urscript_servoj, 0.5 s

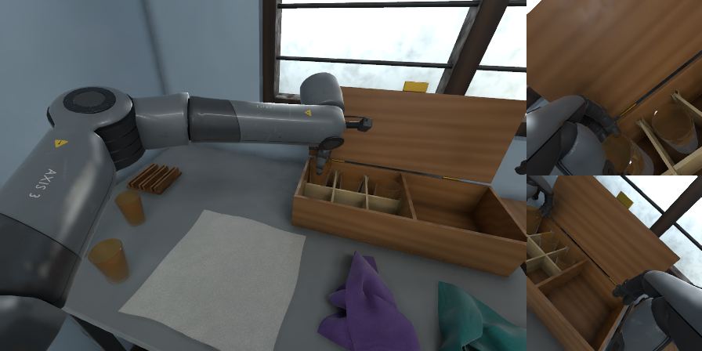R joints 74 103 -51 99 -75 72 -171, 529 -320 227, -1 0 -100, 99 17 -1, 96, tips 17 -13 122, 29 106 123, 6 107 125, -18 107 121. L joints 100 48 -87 91 73 -67 69, 687 35 118, -1 1 -100, -100 3 1, 47, tips 17 -12 123, 26 -75 125, 6 -76 125, -14 -43 56. Torso joints 446. Base. Head 17 34. Camera 135 26 439, 79 24 -56, 30 -96 0
servoj([1.2849, 1.8038, -0.8884, 1.7246, -1.3154, 1.2526, -2.9804]) # right
rq_move(0) # right
set_thumb([0.017, -0.013, 0.122]) # right
set_index([0.029, 0.106, 0.123]) # right
set_middle([0.006, 0.107, 0.125]) # right
set_ring([-0.018, 0.107, 0.121]) # right
servoj([1.7523, 0.8327, -1.5247, 1.5888, 1.2765, -1.1622, 1.2050]) # left
rq_move(130) # left
set_thumb([0.017, -0.012, 0.123]) # left
set_index([0.026, -0.075, 0.125]) # left
set_middle([0.006, -0.076, 0.125]) # left
set_ring([-0.014, -0.043, 0.056]) # left
set_torso([0.446])
set_base([0.000, 0.000, 0.0000])
set_head([0.3009, 0.5998])

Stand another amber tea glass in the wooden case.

servoj([1.7085, 0.8276, -1.5421, 1.6084, 1.2217, -1.1318, 1.2423]) # left
rq_move(169) # left
set_thumb([0.018, -0.029, 0.121]) # left
set_index([0.025, -0.065, 0.123]) # left
set_middle([0.006, -0.068, 0.122]) # left
set_ring([-0.013, -0.043, 0.056]) # left
set_base([0.000, 0.000, -0.0002])
